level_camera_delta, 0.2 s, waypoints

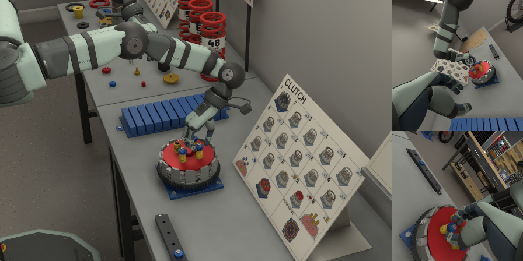R 2 928 1278, 0 100 0, -90 0 -44, 26, tips 12 21 104, 20 59 105, 4 60 105, -8 35 49. L -152 801 1534, 4 97 -26, -76 20 62, 29, tips 13 -18 105, 20 -60 105, 5 -60 106, -8 -34 55. Base. Camera 1054, -1 57 82, 100 1 0

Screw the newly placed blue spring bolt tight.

R500498502499444499502t500499500i500501500m501500500r500499505 L499499501500500500499t500500500i500500500m500500500r500500499 B500500500
